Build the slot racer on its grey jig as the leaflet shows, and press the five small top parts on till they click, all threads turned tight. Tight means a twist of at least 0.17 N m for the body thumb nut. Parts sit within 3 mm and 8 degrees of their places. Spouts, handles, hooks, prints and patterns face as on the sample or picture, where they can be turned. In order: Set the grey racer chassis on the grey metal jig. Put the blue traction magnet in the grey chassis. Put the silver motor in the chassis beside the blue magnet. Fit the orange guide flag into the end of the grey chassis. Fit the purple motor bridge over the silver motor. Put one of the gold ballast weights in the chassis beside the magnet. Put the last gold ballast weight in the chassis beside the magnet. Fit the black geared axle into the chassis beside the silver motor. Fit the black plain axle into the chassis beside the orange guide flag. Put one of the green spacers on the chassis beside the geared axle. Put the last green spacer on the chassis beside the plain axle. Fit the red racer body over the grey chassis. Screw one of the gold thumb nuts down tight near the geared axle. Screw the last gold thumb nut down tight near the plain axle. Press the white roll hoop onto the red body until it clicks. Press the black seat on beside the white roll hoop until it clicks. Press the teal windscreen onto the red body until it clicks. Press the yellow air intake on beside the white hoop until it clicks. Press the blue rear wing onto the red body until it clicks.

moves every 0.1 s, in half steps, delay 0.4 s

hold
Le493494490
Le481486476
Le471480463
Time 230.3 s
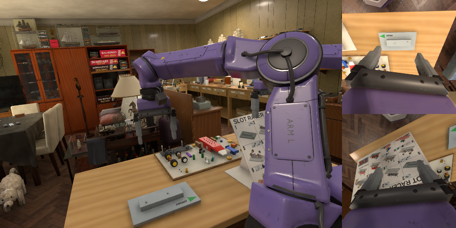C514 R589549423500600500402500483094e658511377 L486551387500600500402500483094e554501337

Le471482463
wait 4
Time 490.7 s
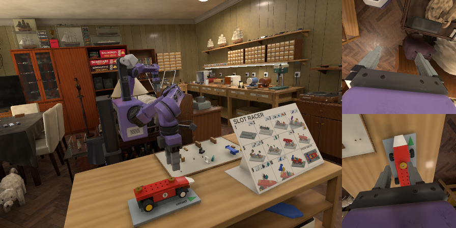C514 R497586410501600500538500407045e502531492 L462551709500600500460500592094e422497635

R572524607e516506601
R574524606e510508599
R574524606e504508596
R572524603502498499500e499510589
R567520596e494510579
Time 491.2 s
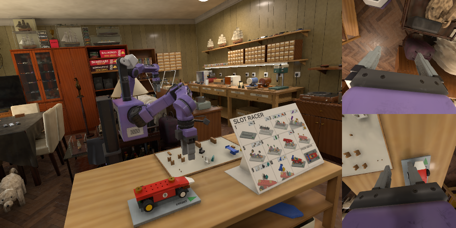C514 R513590433500600500538500407045e510532515 L462551709500600500460500592094e421498635

R557520581
R542518564
R530520543
R518522527
R509520514
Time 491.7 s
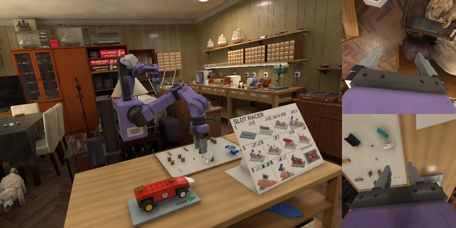C514 R529595456500600500538499408045e511534536 L462551709500600500460500592094e422497635

R503514507
hold
R500500500
hold
hold
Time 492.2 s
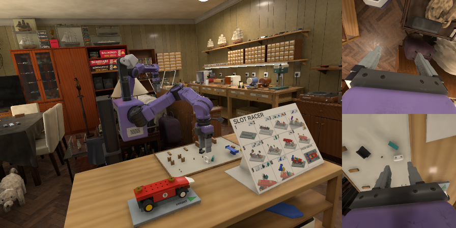C514 R535600464501600500538500408045e510536544 L462551709500600500460500592094e422497635

hold
R503510501
R505520502e507516501
R507536501500502500500
R507546501
R504552500
R503550501
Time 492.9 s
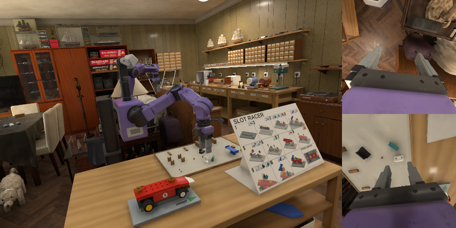C514 R535601464501600500538500408045e510536544 L462551709500600500460500592094e422497635

R501546502e509524500
R500540500e508524503
R500532500e507522501
R500522500
R500512500
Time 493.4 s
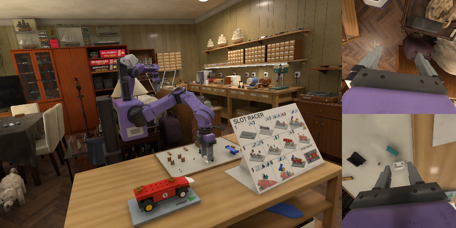C514 R536612464500600500538500407045e512541544 L462551709500600500460500592094e422497635

hold
hold
R500500500500500500476
hold
hold
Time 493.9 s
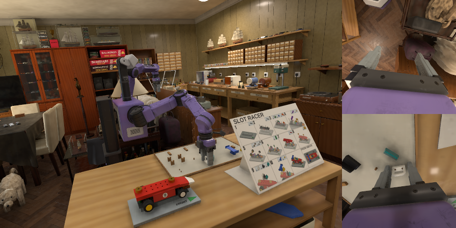C514 R536617465501600500538500407045e514545544 L462551709500600500460500592094e422497635

hold
R500498500
R500490500
R500476500
R500458500
R496444495e491474500
R480440477e494474487
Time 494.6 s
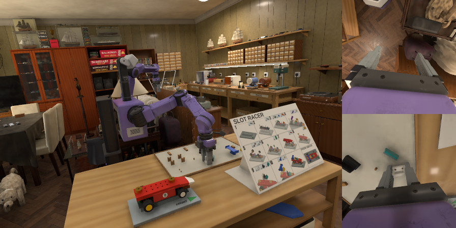C514 R536617464501600500538500407033e514545543 L462551709500600500460500592094e421497635

R457444452e499476467
R436456427e504480445
R423466411e506484430
R417474402e505488420
R414476402e503490414
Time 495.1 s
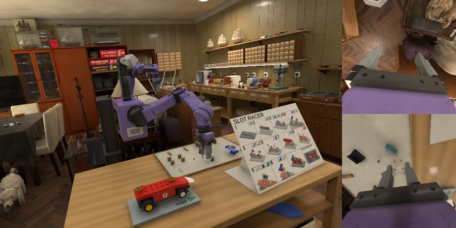C514 R534607462501600500538500407033e512540543 L462551709500600500460500592094e422497635

R414478402e498492410
R414476402e492494406
R414476402e486494407
R414476402e479496401
R414476402498500501500e472496400
